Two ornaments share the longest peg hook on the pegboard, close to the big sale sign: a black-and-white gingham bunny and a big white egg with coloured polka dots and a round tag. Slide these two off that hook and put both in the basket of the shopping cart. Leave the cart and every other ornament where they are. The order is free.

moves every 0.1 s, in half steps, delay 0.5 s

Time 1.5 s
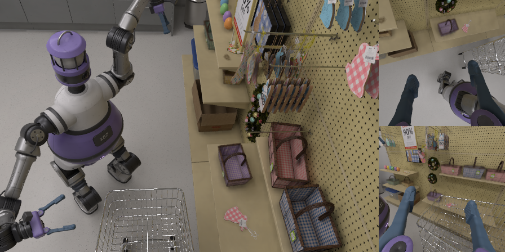C554 R416784351586507550548523415100e334836369 L490750575536590476506472404100e443724516

hold
L503498498
L516492496501502495500
L536482491506504487500
L560470484509506479500
L582458474510510469500e514508485
L598446462513514463500e519510480
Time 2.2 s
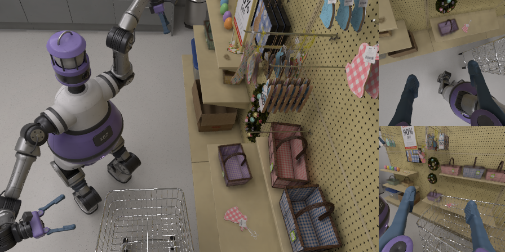C554 R416784351586507550547523415100e334836369 L490750575536590476506472404100e443724516

L612432445512516456500e519512477
L618420428509518451500e520512475
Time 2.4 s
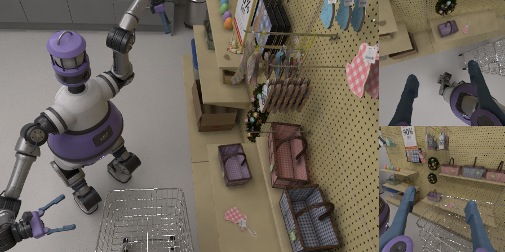C554 R416784351586507550547523415100e334836369 L493749574538589477504473404100e443724516

L620414411508520449500e521514472
L615410395502522448500e521516472
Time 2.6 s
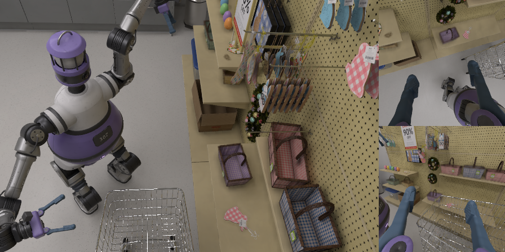C554 R416784351586507550547523415100e334836369 L500745572546586479499476403100e444724515

L604410383498524448500e520518475
L589412378496526452500e520518475
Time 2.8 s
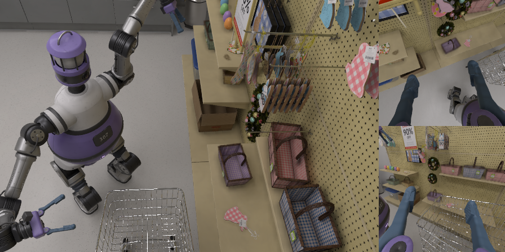C554 R416784351586507550547523415100e334836369 L512738567557580480490482402100e446725513

L573420378491526457500e518518476
L556430385487524461500e517516477
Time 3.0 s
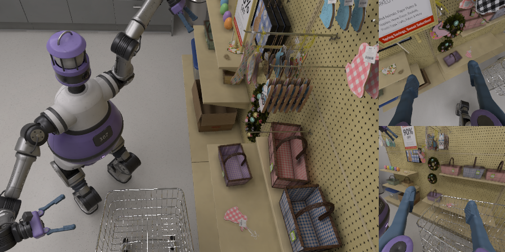C554 R416784351586507550547523415100e334836369 L528727556572566477478490403100e450728509

L541442398486520467500e513516479
L529452414488518475500e509514483
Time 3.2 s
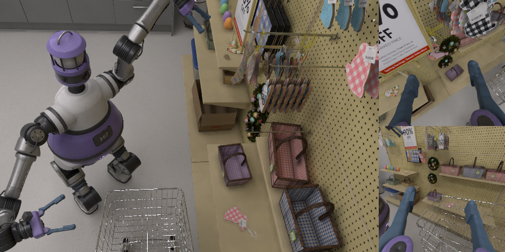C554 R416784351586507550547523415100e334836369 L540717543580551470468495406100e452730506

L518466435489514481500e507510489
L510478462493508488500e504506491
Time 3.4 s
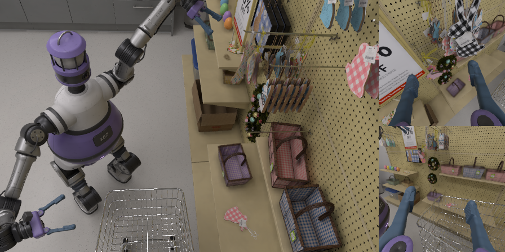C554 R416784351586507550547523415100e334836369 L547710533583541463460498408100e454731505

L505490481496504493500
hold
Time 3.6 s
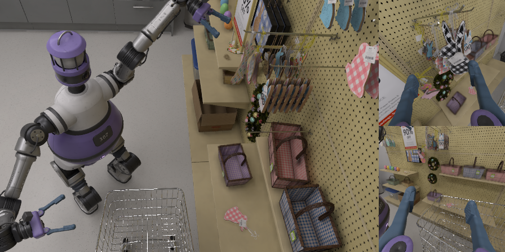C554 R416784351586507550547523415100e334836369 L552703520584528454452499412100e456732503

hold
hold
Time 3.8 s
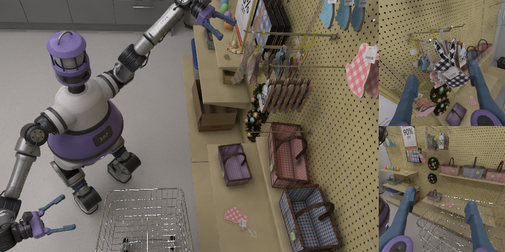C554 R416784351586507550547523415100e334836369 L555698511583519447447500415100e457734501

L509500492
L523502484
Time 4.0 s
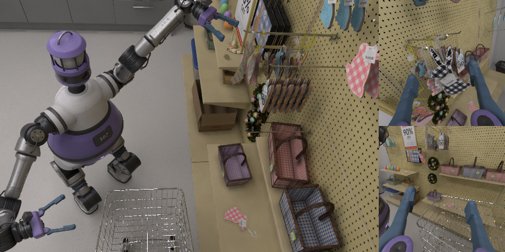C554 R416784351586507550547523415100e334836369 L556696508582515445445500417100e458735500

L537506476
L545508470
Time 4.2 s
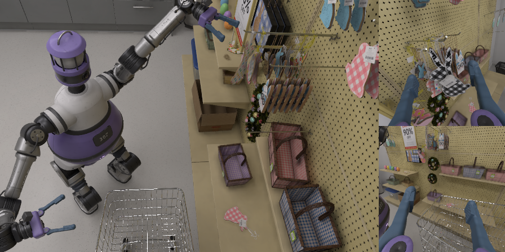C554 R416784351586507550547523415100e334836369 L556697508582514445444500417100e458735499

L550508467
L552506466500502500500
L547508469
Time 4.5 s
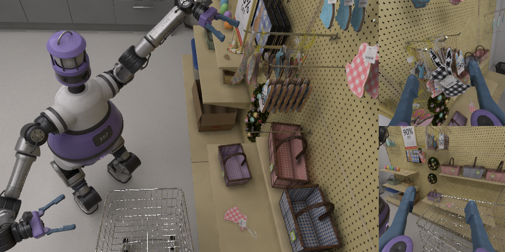C554 R415784351586507550547523415100e334836369 L557696507582514445444500417100e458735499

L540506473
L529504479
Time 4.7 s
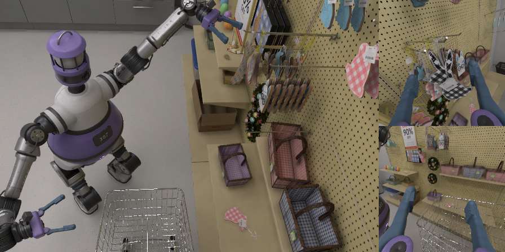C554 R416784351586507550547523415100e334836369 L562697504582514445444500417100e462736500

L520502486
hold
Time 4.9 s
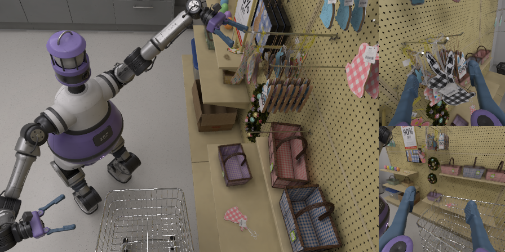C554 R416784351586507550547523415100e334836369 L566698501582514445444500417100e464737500

L502500499
L499500498500500500460
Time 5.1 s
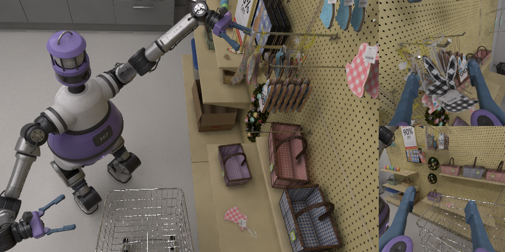C554 R416784351586507550547523415100e334836369 L573699497582514444444500417100e470739501

L499500498500500500460
L500500500500500500460
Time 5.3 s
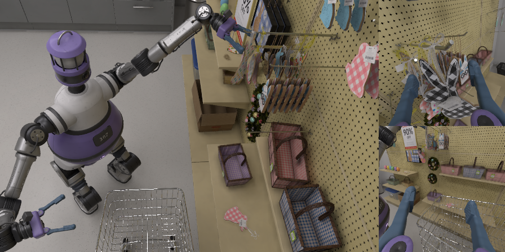C554 R416784351586507550547523415100e334836369 L575699495582514444444500417100e471739502

L500500500500500500460
L500500500500500500460
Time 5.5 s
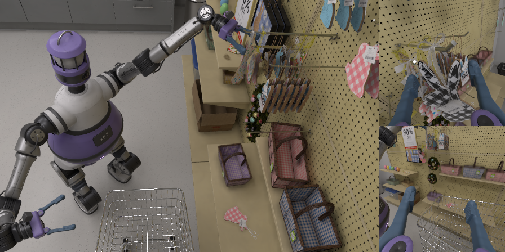C554 R416784351586507550547523415100e334836369 L577699494582514444444500417100e471739502

L500500500500500500490
L500500500500500500490
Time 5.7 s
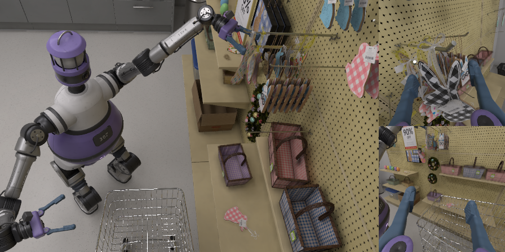C554 R416784351586507550547523415100e334836369 L577699494582514444444500417100e471739502

L498500501500500500490
hold
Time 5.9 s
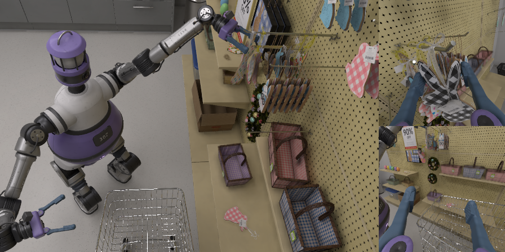C554 R416784351586507550547523415100e334836369 L577699494582514444444500417065e471740502

hold
hold
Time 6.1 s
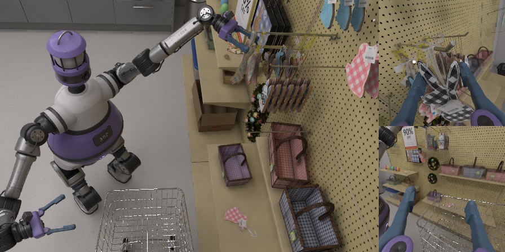C554 R416784351586507550547523415100e334836369 L577699494582514444444500417065e471740502

hold
hold
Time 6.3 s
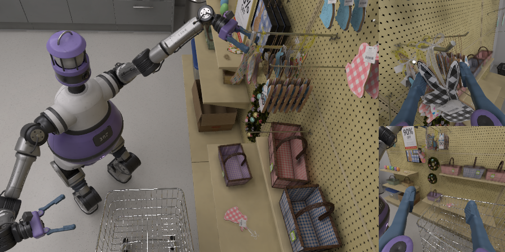C554 R416784351586507550547523415100e334836369 L577699494582514444444500417065e471740502

R509496508501500502460 L493488500
R521490520499500503460 L484480500
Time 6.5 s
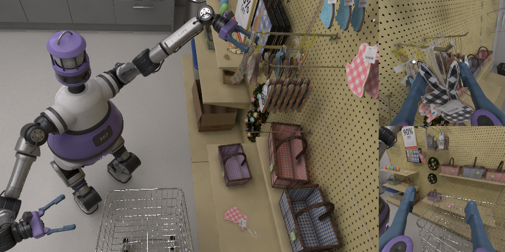C554 R416784351586507550547523415100e334836369 L577699494582514444444500417065e471739502

R536482535499500505460 L469478499
R552474546500500507460 L457480497
R565468557500498509483 L442486496
R573466564499498510500 L433492492
R575464567500500512500 L432494477501502506500
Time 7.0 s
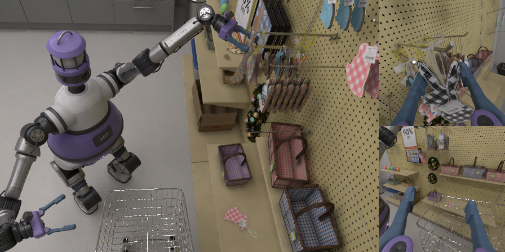C554 R417784352586508550547523415100e335836369 L576698494582514444444500417065e471739502

R575462567500500512500e564466484 L438492457502506512500
R576462569499500510500e575464487 L454490432502510520500
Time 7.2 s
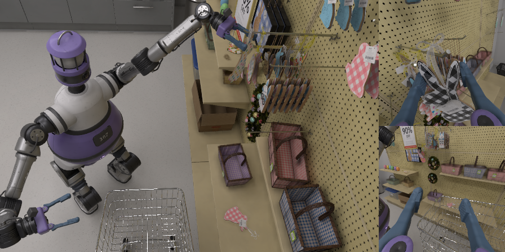C554 R420782356586510550547524415062e336835368 L573696494582514444444500417065e469738502

R577462571500500512500 L471492408500514525500
R576462569500500512500 L478496402500516528500
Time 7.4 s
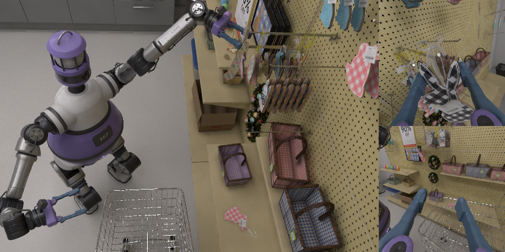C554 R428778362585513551547525415058e340832366 L567694493582514444444500417065e465738499

R574460568500500512500 L481500403500518528500
R572460569500500512500 L483516410499518531500
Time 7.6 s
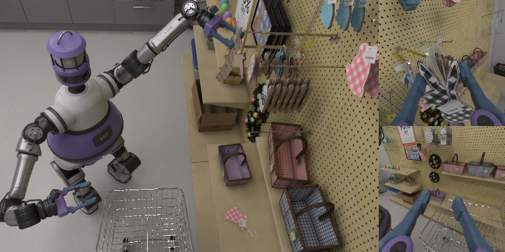C554 R438773371584518551546528415045e350826363 L557693490581516443443498418065e458738495

R574458573499498514500 L486534418499518531500
R573458571499498514500 L490556430499518531500
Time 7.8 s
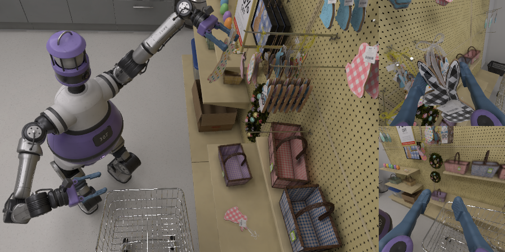C554 R444770377583521551545529415045e354824363 L553693484578521441441495420065e457737496

R570458570499500514500 L494574441501518530500
R568458571501500513500 L496586452501518530500
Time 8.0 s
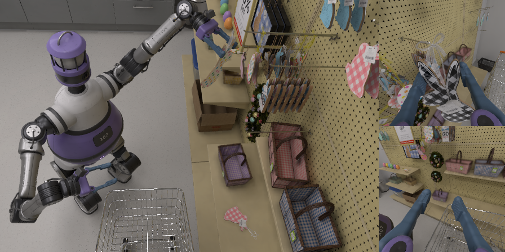C554 R453766385582525552544530415045e363818362 L551692472572530437437489423065e460737499

R569456573501500513500 L496590461500516528500
R568456574499500514500 L496580468500512525500
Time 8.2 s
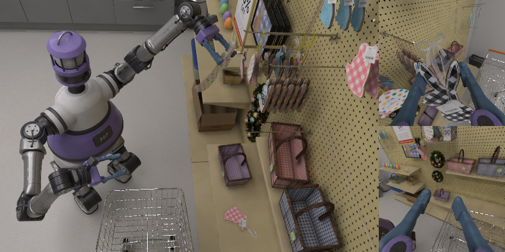C554 R461762393580529552543532416045e371812363 L549694462564538433434481427065e464736503

R567456572499500514500 L498564476502510520500
R566456571499498514500 L498542485502508512500
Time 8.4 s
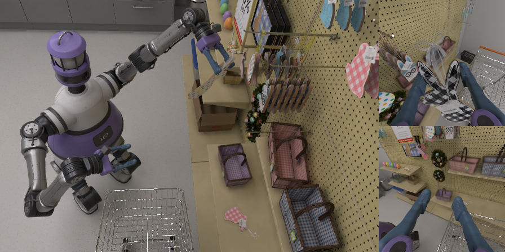C554 R469757401578534553542534416045e381804365 L548699454554544429432473432065e468737504

R561458566499498514500 L500524491500504507500
R550466555500500512500 L498510497
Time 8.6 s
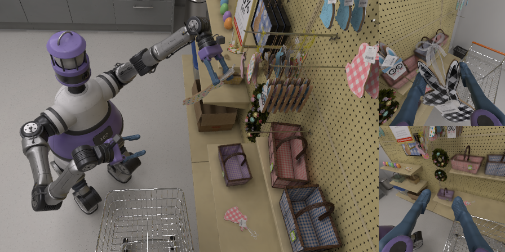C554 R477752409576539553540537416045e389796369 L547709449544550425431466436065e469739500

R536476539500500507500
R522486522500500504500
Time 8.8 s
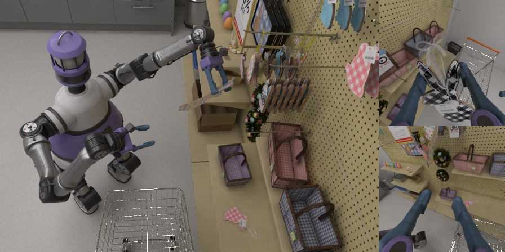C554 R484748417573543553538539416045e397787375 L547718445535554423431459440065e468742496

R511492512
R505496504
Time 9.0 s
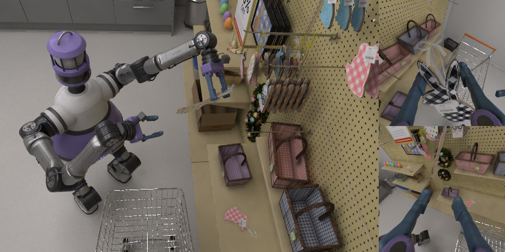C554 R492743425570548553536540416045e404779383 L547723443530556423432456442065e469744495

hold
hold
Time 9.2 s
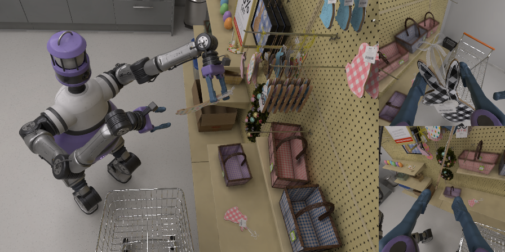C554 R497739431567552554535542416045e409771391 L547725443529556422432454443065e469744494

hold
R508506507
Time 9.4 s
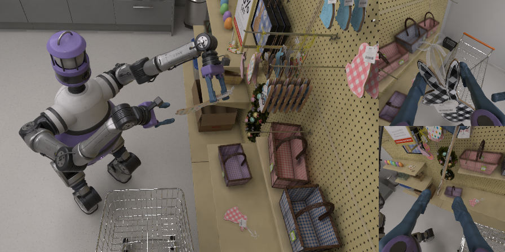C554 R500737434566553554534543416045e411768396 L547725443529556422432455442065e469744494

R517514513
R526522522
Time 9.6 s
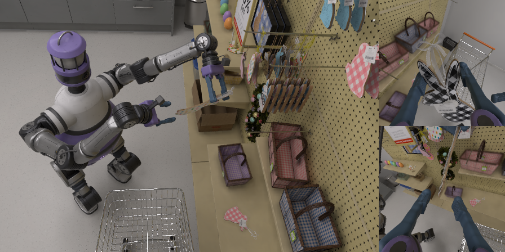C554 R501737435566553554534543416045e411767397 L547725443529556422432455442065e469744494

R534528527498502501500
R537530529
R538530531
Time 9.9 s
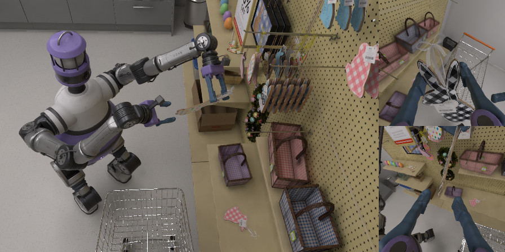C554 R501737435566553554534543416045e411767397 L547725443529556422432455442065e469744494

R535528529
R529524523499502498500
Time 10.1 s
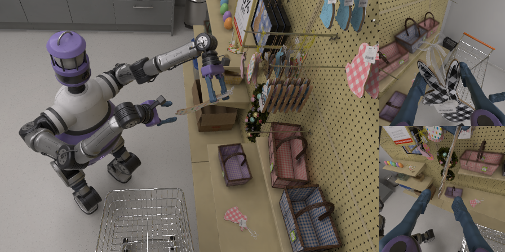C554 R503739437566553554534543416045e413768398 L547725443529556422432455442065e469744494

R522516518
R513510511
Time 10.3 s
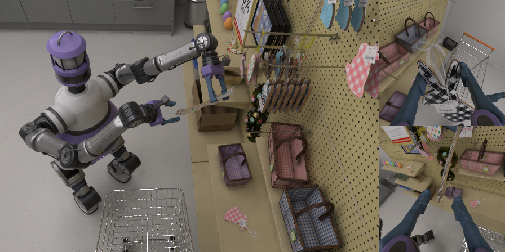C554 R506741439566554553533542416045e414768400 L547725443529556422432455442065e469744494

hold
R501502502
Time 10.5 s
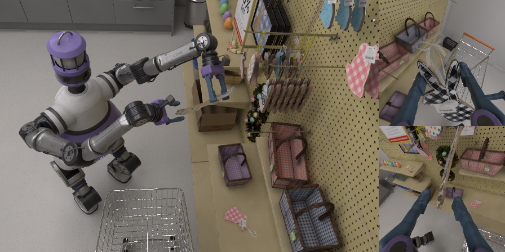C554 R510745443566554553533542416045e416769402 L547725443529556422432455442065e469744494

R500500500500500500460
R500500500500500500460
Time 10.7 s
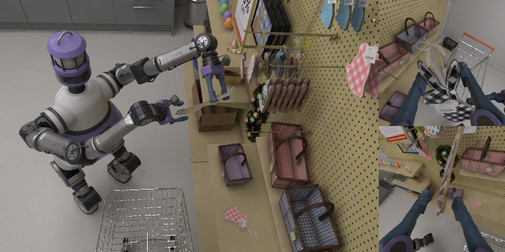C554 R514747445566554552533542415045e418770404 L547725443529556422432455442065e469744494

R500500500500500500460
R500500500500500500479
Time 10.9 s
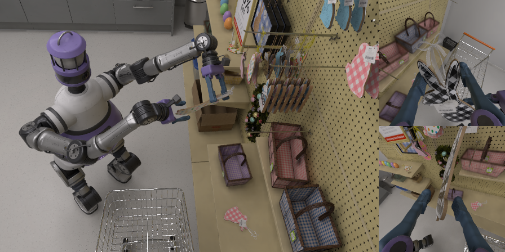C554 R515748447567554552533542415045e419771405 L547725443529556422432455442065e469744494

hold
hold
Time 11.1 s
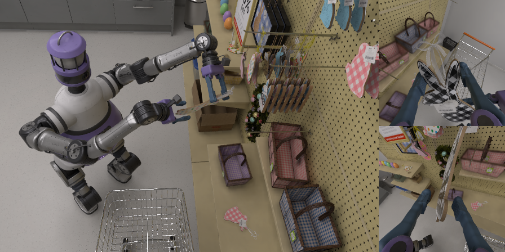C554 R516749447567554552533542415045e419771405 L547725443529556422432455442065e469744494

hold
hold
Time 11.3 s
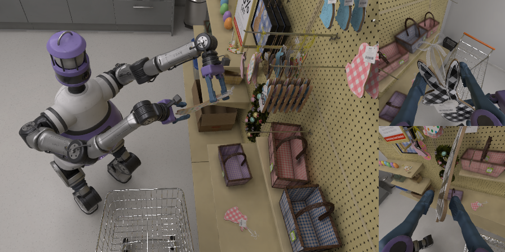C554 R516749447567554552533542415021e419771405 L547725443529556422432455442065e469744494

L500500500501500502527
hold
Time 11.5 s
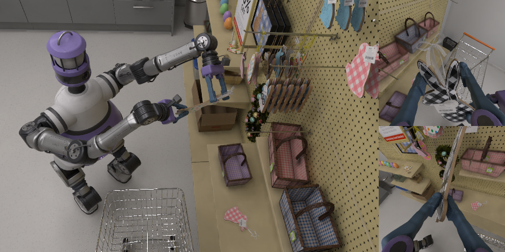C554 R516749447567554552532542415003e419771405 L547725443529556422432455442065e469744494

L500500500500500500500
hold
L500500500
hold
